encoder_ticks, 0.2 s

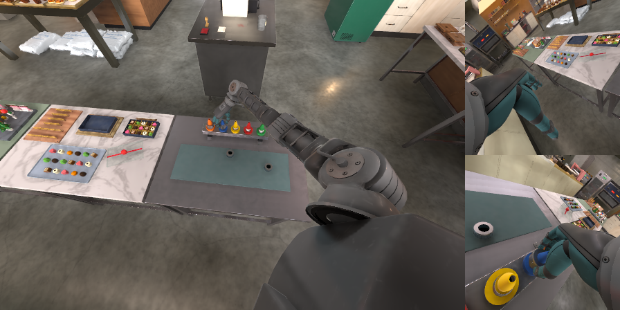R joints 34 39 0 41 69 -82 -91, 545 -543 94, 0 0 -100, 56 83 0, 38, tips 15 20 124, 24 73 126, 6 72 125, -10 43 56. L joints 50 50 -26 114 51 -98 35, 553 292 437, 0 0 -100, -100 0 0, 96, tips 15 12 123, 21 -106 124, 4 -106 125, -13 -107 122. Torso joints 498. Base. Head -60 62. Camera 192 -56 819, 24 -41 -88, -86 -50 0
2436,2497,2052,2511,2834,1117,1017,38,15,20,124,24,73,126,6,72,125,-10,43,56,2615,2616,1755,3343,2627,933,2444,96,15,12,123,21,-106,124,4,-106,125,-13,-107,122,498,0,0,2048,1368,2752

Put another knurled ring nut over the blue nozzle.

2443,2495,2050,2494,2832,1122,1007,23,16,41,119,23,62,123,6,62,122,-10,43,56,2615,2616,1755,3343,2627,933,2444,96,15,12,123,21,-106,124,4,-106,125,-12,-107,122,498,0,0,2048,1369,2752
